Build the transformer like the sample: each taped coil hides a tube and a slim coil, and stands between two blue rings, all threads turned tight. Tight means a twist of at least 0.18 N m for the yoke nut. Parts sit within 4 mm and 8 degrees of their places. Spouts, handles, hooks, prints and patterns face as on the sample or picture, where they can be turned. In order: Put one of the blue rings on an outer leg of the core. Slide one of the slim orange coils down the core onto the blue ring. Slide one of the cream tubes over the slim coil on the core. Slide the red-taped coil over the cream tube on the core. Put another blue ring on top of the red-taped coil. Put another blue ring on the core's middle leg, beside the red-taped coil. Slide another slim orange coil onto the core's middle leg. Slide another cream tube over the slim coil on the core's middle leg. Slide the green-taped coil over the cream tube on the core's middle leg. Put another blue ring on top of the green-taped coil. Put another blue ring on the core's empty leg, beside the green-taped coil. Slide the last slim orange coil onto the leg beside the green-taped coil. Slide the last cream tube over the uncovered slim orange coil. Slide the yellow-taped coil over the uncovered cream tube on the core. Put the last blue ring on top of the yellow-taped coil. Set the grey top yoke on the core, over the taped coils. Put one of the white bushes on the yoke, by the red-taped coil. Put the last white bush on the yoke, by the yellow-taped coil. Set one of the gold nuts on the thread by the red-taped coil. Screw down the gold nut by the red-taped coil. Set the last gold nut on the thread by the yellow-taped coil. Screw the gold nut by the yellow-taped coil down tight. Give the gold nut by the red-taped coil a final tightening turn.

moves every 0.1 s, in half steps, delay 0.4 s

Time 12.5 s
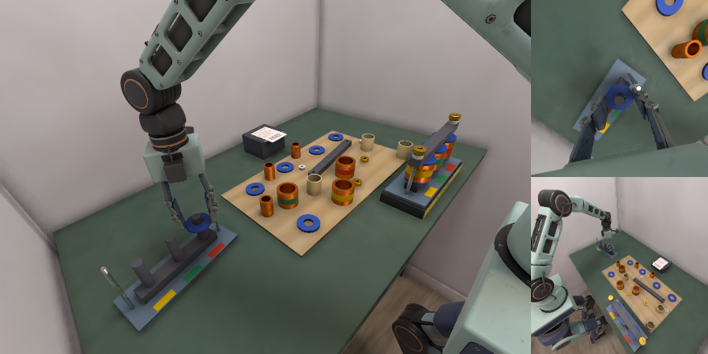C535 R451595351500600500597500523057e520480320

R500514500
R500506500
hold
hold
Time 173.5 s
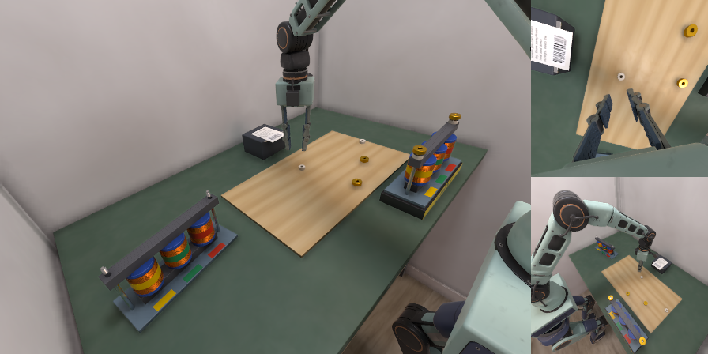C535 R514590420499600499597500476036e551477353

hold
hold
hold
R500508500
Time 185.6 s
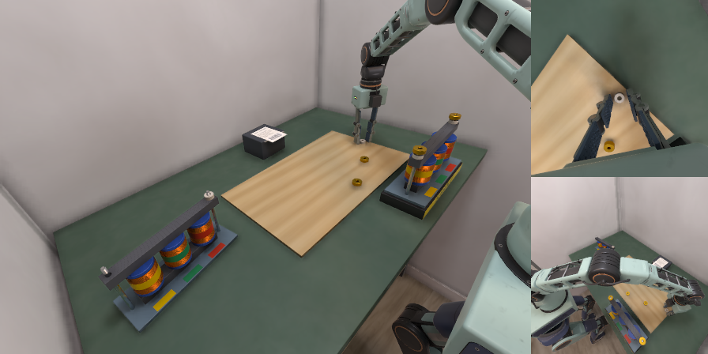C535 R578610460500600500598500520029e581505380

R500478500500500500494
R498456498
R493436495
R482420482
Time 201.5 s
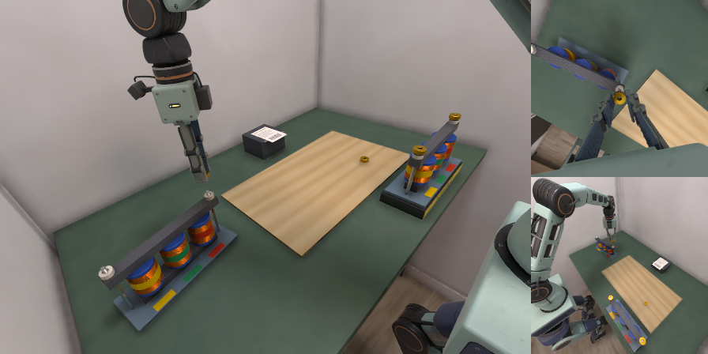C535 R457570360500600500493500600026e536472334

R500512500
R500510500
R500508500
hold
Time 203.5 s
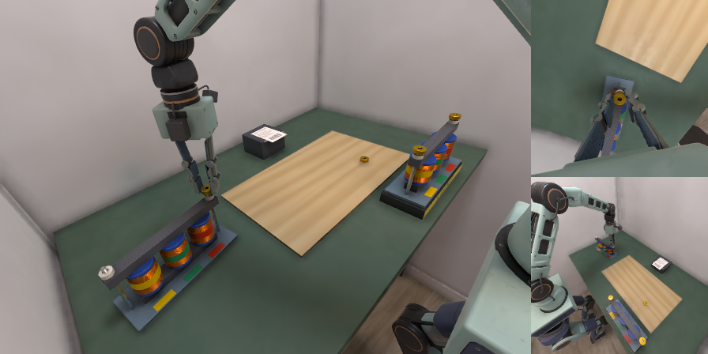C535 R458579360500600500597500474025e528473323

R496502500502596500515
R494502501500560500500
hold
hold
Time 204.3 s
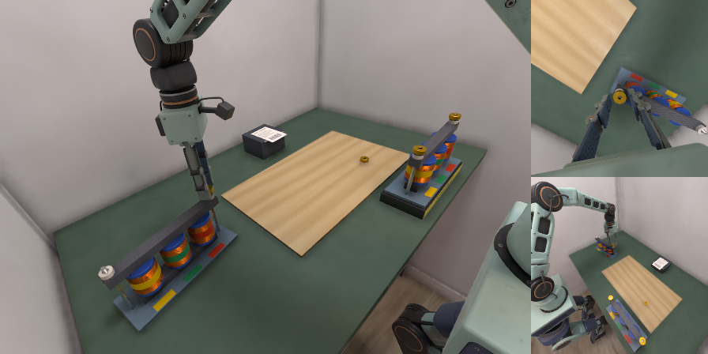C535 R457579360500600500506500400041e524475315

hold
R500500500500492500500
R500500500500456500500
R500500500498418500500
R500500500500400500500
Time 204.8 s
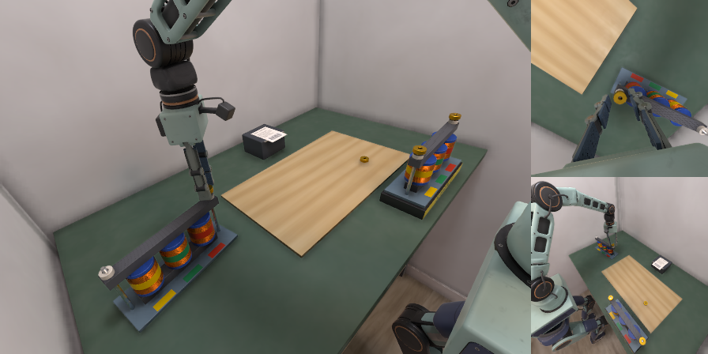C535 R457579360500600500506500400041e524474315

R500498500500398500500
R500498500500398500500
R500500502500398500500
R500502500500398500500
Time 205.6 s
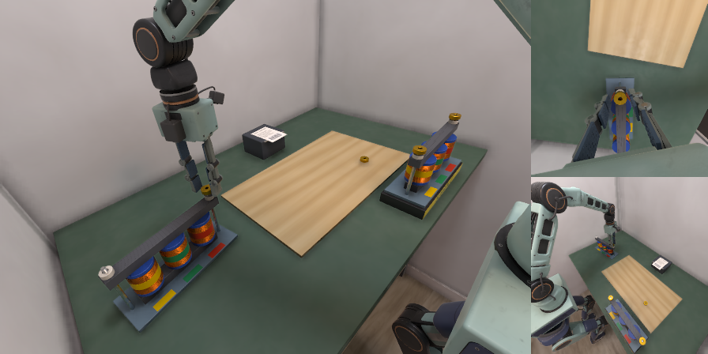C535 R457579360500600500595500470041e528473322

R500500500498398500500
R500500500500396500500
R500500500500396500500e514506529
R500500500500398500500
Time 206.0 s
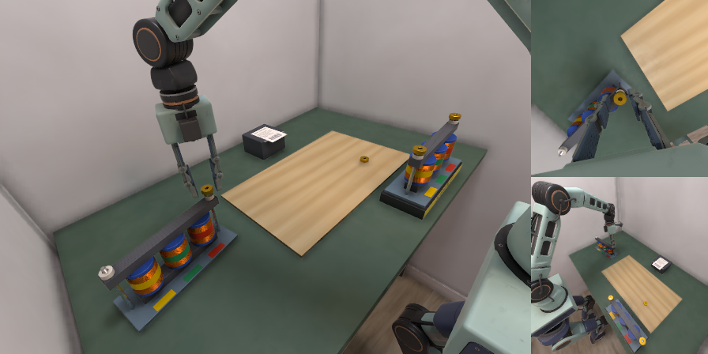C535 R457579360500600500589500547041e530473327

R500500502500398500500
R500500498500398500500
R500500498500398500500
R500500500500398500500
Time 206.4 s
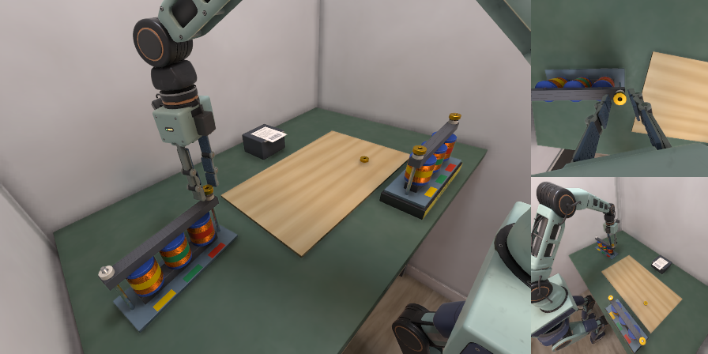C535 R457579360500600500529500596041e533474333

R500500500500398500500
R500500500500398500500
R500502500500396500500
R500500500500398502500
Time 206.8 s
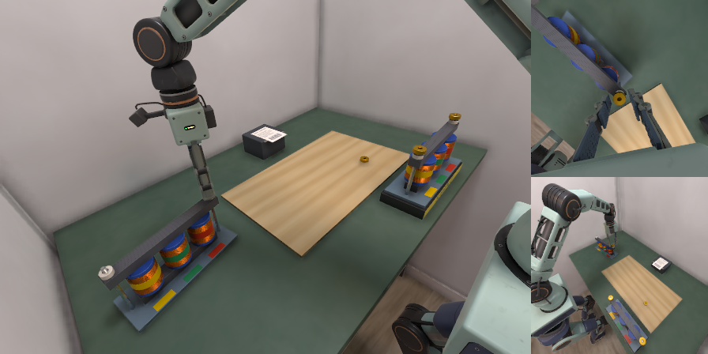C535 R457579360500600500453500588041e535476338

R500500500500398502500
R500500500500396500500
R500502500500398500500e510520531
R500500500500400500500
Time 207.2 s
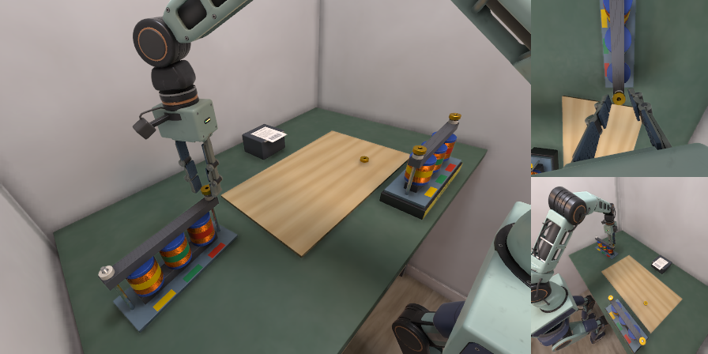C535 R457579360500600500404500530041e537478343

R502500502500404500500
R500500500500440500500
hold
R500500500500498500500
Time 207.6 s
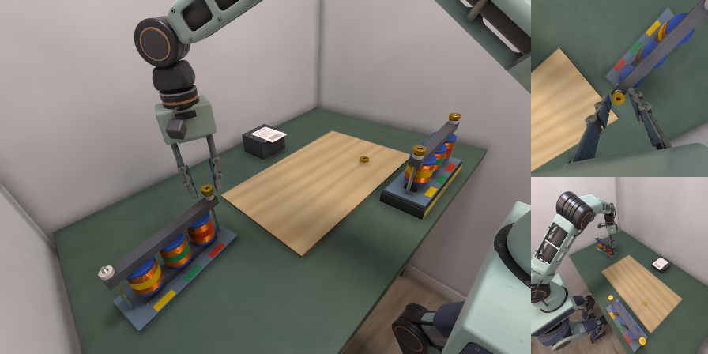C535 R457579360500600500411500453041e539481349

R500500500500500500476
hold
hold
hold
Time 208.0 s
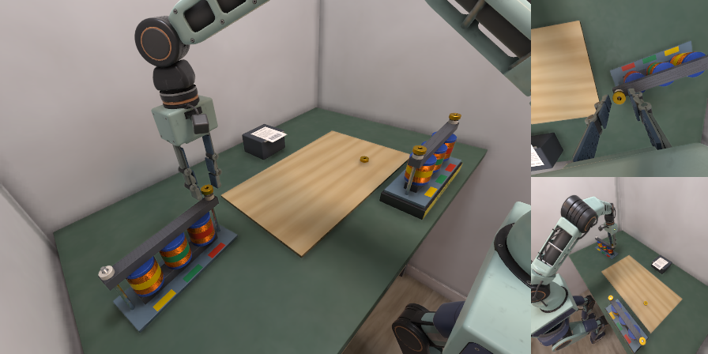C535 R457579360500600500434500425041e541483352

hold
hold
R498500500500508500500
R498500500500544500500
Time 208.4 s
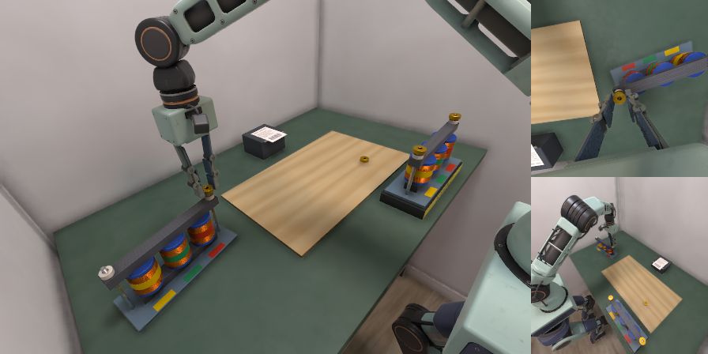C535 R457579360500600500434500425026e541483352

R498500500500582500500
R498500498500600500500
R498500498500602500500
R498500498500604500500
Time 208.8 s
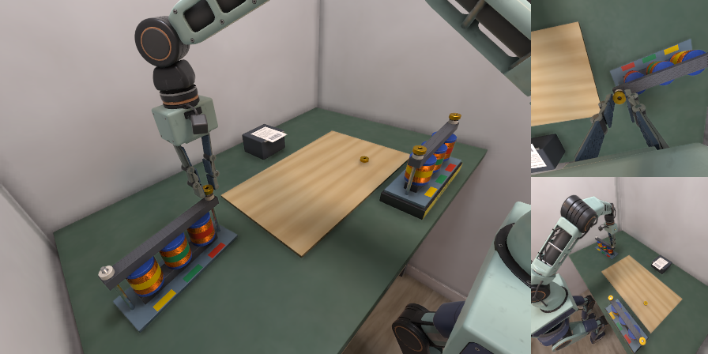C535 R457579360500600500429500429025e540483352

R498500498500604500500
R498500498500602500500
R498500498500602500500
R496500499500604500500
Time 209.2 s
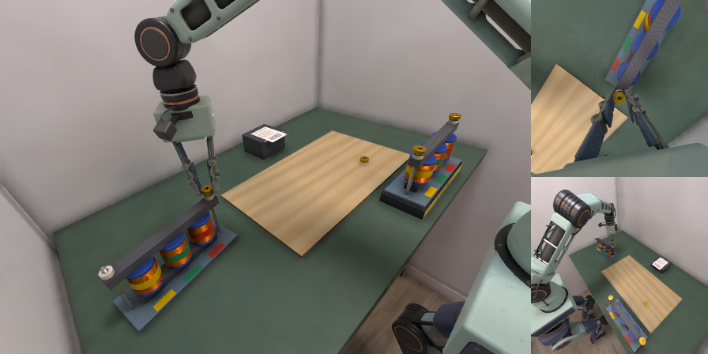C535 R458579360500600500400500496025e539480347

R496500499500604500500e490492481
R496500500500604500500
R496500500500602500500
R496500500500602500500
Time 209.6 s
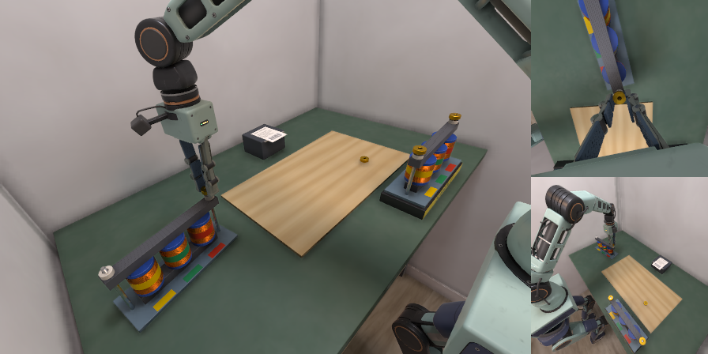C535 R458579360500600500427500568025e537477341

R496500500500604500500
R496500500500604500500
R496500500500604500500
R496500502500604500500
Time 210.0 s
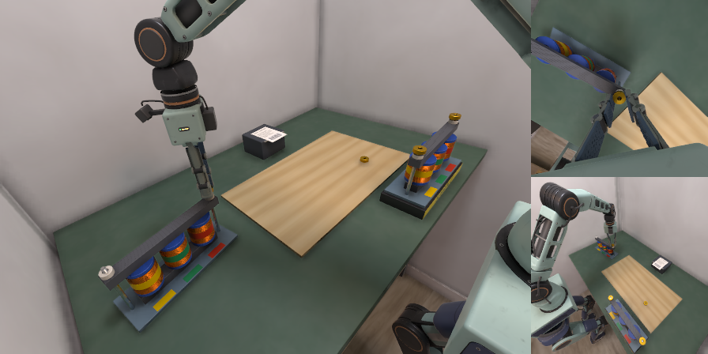C535 R458579360500600500496500600025e534475337

R496500502500604500500
R496500502502604500500
R496498502502602500500
R496498502502604500500
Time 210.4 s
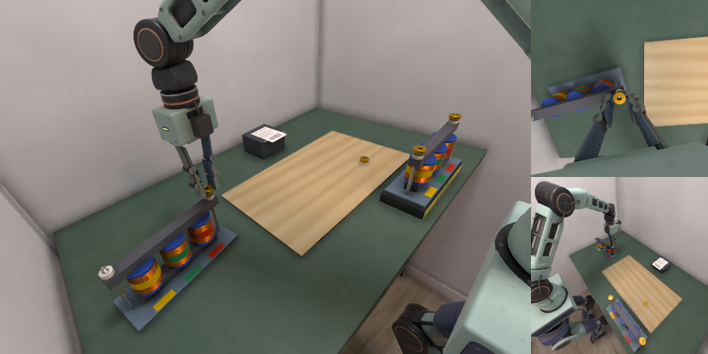C535 R458579360500600500568500573025e532474331

R498498502502604500500
R498498502502604500500
R498498502502604500500
R498498502502602500500
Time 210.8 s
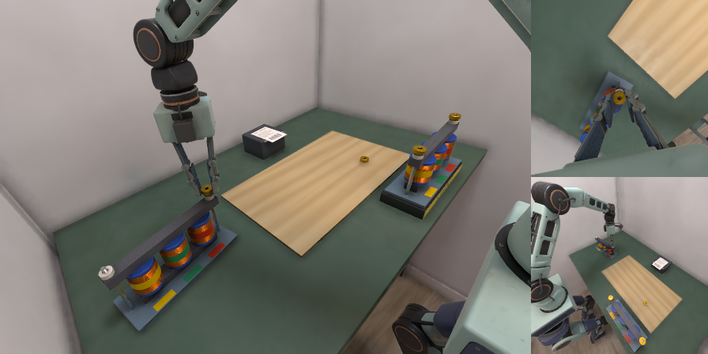C535 R458579360500600499600500504025e529473326

R498498502502602500500
R498498502500602500500e490504483
R498498502500596500515
R498498502502560500500
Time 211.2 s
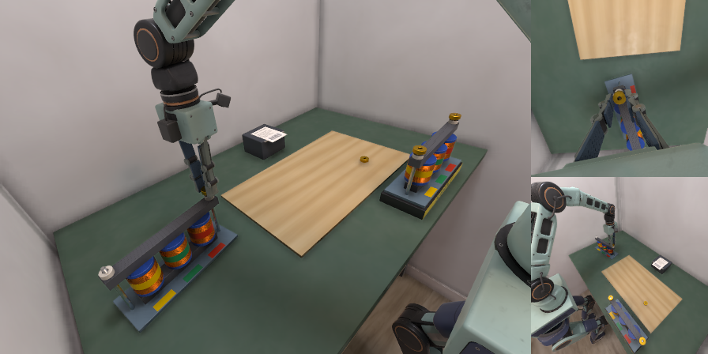C535 R457579360500600500573500431025e527473320

R500502500500520498500
hold
R502502502500500500500
hold
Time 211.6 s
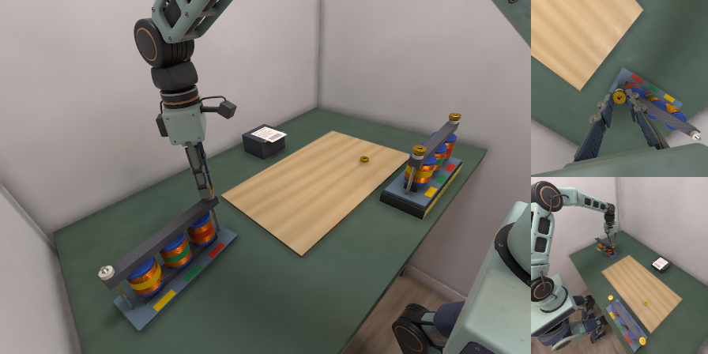C535 R457579360499600500510500400034e524474316

hold
hold
hold
R500500500500492500500
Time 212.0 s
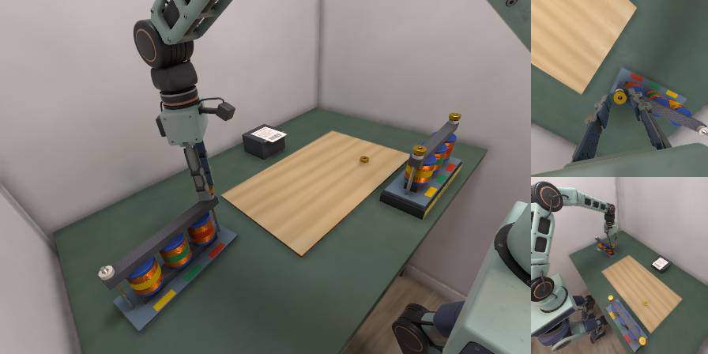C535 R457579360500600500506500400041e524474316

R500500500500456500500
R500500500500418500500
R500500500500400500500
R500498500500398500500
R500498500500396500500
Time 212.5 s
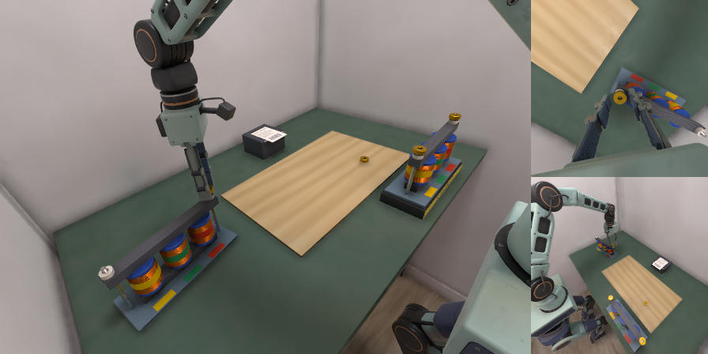C535 R457579360500600500513500401041e524474316

R500500500500396500500
R500502500500396500500
R500500500500398500500
R500500500500398500500
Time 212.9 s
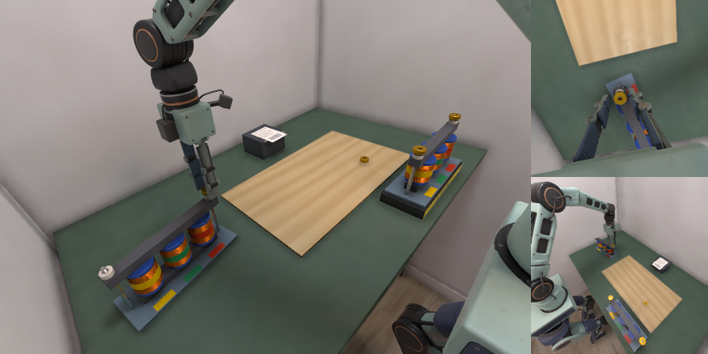C535 R457579360500600500577500436041e526474320

R500500500500398500500
R500502500500398500500
R500500500500398500500
R500500500500398500500
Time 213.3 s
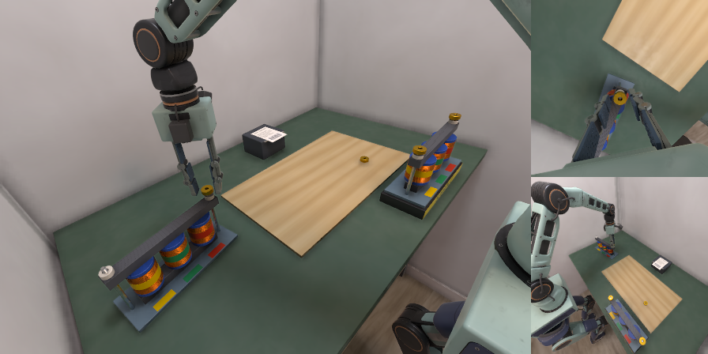C535 R457579360500600500600500509041e529473325

R500500500500398500500
R500500500500398500500
R500500500500396500500
R500500500500398500500
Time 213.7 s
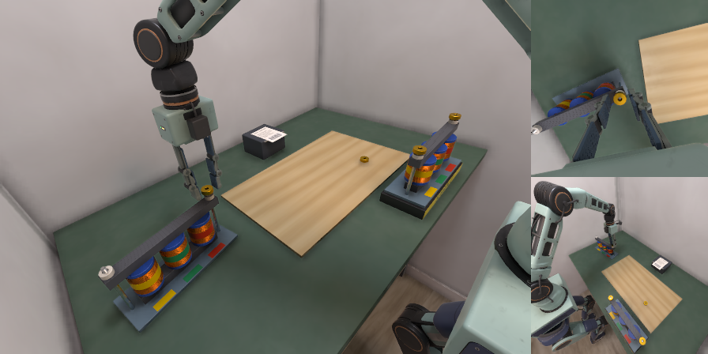C535 R457579360500600500564500577041e531474330

R500500500500398500500e512512531
R500500500500398500500
R500500500500398500500
R500500498500398500500
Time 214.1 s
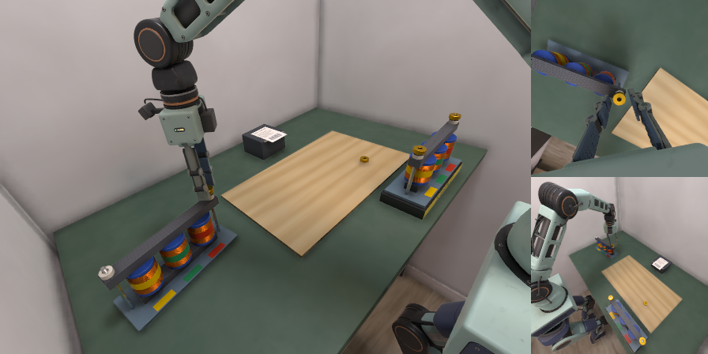C535 R457579360500600500490500600041e534475335

R500500500500398500500
R500500500500396500500
R500500500500398500500
R500500500500398500500
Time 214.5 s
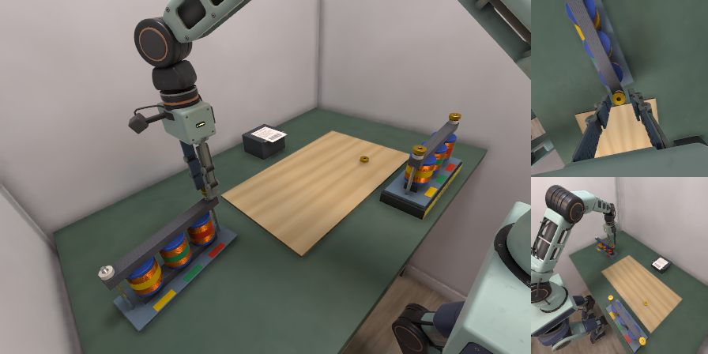C535 R457579360500600500423500564041e536477341

R500500500500398500500
R500502500500398500500
R500500500500404500500
R500500500500440502500
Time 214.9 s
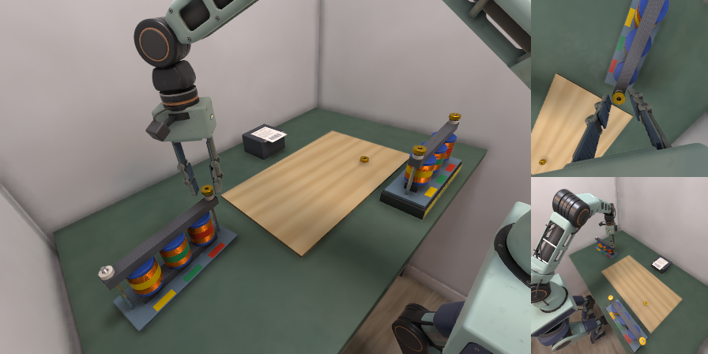C535 R457579360500600500400500491041e538480346

R500500500500480500500
hold
R500500500500500500476
hold
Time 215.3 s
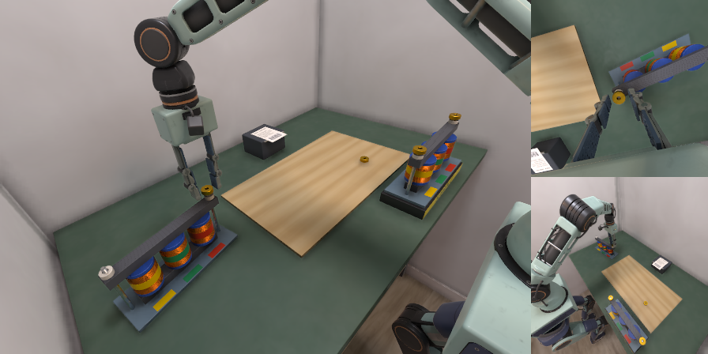C535 R457579360500600500431500427041e540483351

hold
hold
hold
hold
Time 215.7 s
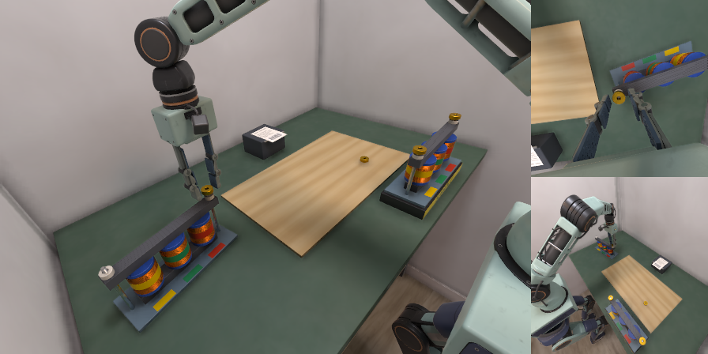C535 R457579360500600500434500425038e540483352

R500500498500508500500
R500500498500544500500
R500502498498582500500e494490487
R498502498500600500500
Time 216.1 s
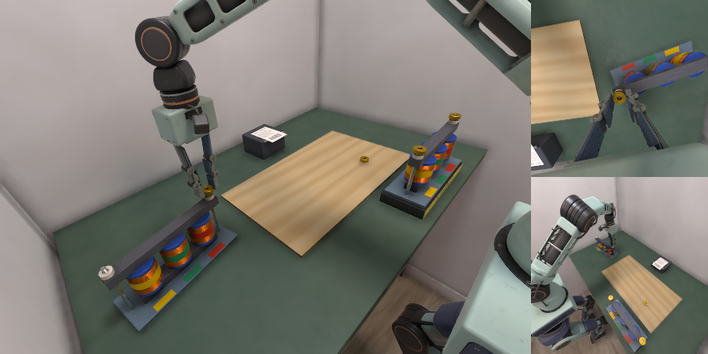C535 R457579360500600500434500425027e540483352

R498500498500602500500
R498500498500604500500
R498500498500604500500
R498500498500602500500
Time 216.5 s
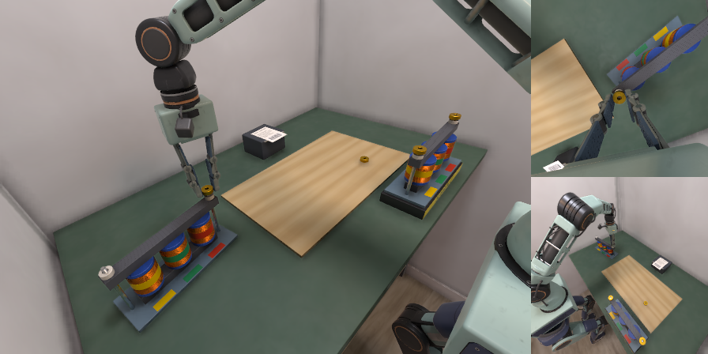C535 R457579361500600500409500458027e540482350

R498500498500602500500
R496500499500604500500
R496500499500602500500
R496500499500602500500
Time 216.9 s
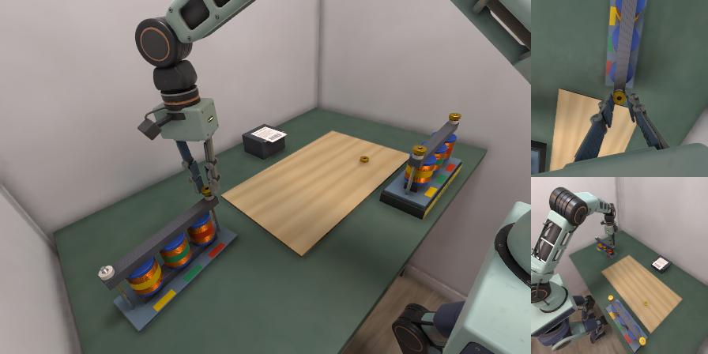C535 R458579360500600500406500535027e538478344

R496500500500604500500e492494483
R496500500500602500500
R496500500500602502500
R496500500500602502500
